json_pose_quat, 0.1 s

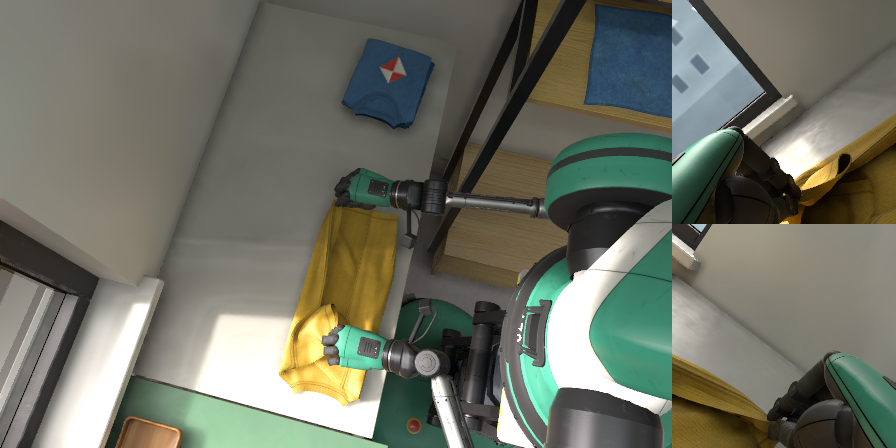R 414 -279 44, 52 -1 -85, 85 -1 52, 0, tips 15 41 125, 21 52 126, 3 48 125, -13 47 121, -27 50 110. L 356 24 66, 48 0 -88, -88 1 -48, 0, tips 14 -42 124, 22 -51 126, 4 -50 125, -12 -47 122, -28 -49 109. Base. Camera 319 168 1199, 8 -32 -94, -97 -24 0
{"right": {"position": [0.414, -0.279, 0.044], "rotation": [0.195, 0.686, 0.675, 0.189], "gripper": 0.000, "thumb": [0.015, 0.041, 0.125], "index": [0.021, 0.052, 0.126], "middle": [0.003, 0.048, 0.125], "ring": [-0.013, 0.047, 0.121], "little": [-0.027, 0.050, 0.110]}, "left": {"position": [0.356, 0.024, 0.066], "rotation": [0.175, -0.682, 0.689, -0.175], "gripper": 0.000, "thumb": [0.014, -0.042, 0.124], "index": [0.022, -0.051, 0.126], "middle": [0.004, -0.050, 0.125], "ring": [-0.012, -0.047, 0.122], "little": [-0.028, -0.049, 0.109]}, "base": [0.000, 0.000, 0.000]}

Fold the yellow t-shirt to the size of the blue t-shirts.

{"right": {"rotation": [0.196, 0.686, 0.674, 0.192], "thumb": [0.022, 0.087, 0.095], "index": [0.018, 0.024, 0.111], "middle": [0.006, 0.036, 0.118], "ring": [-0.013, 0.048, 0.121], "little": [-0.027, 0.049, 0.110]}, "left": {"position": [0.356, 0.024, 0.065], "rotation": [0.175, -0.682, 0.688, -0.175], "thumb": [0.022, -0.086, 0.096], "index": [0.018, -0.023, 0.111], "middle": [0.005, -0.036, 0.117], "ring": [-0.012, -0.046, 0.122], "little": [-0.027, -0.049, 0.109]}}
